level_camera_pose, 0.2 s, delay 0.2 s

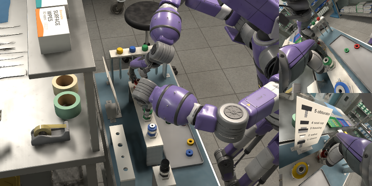R 3 1119 1283, -1 100 0, -72 -1 69, 24, tips 19 27 124, 24 66 125, 6 66 125, -10 43 56. L 35 1118 1118, 0 100 0, 4 0 -100, 23, tips 13 -27 124, 23 -67 126, 6 -63 124, -10 -43 55. Base. Camera 1268, 0 68 74, 100 -1 0
R501780571499600500428499569024t500500500i500500500m500500500r500500500 L509779530500600500504500400023t500500500i500500500m500500500r500500500 B500500500

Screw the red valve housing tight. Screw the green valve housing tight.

R501779571500600500452500587009t497524492i498487496m500488495 L509780530500600500505500400007t510475491i498517494m500508497r500501501
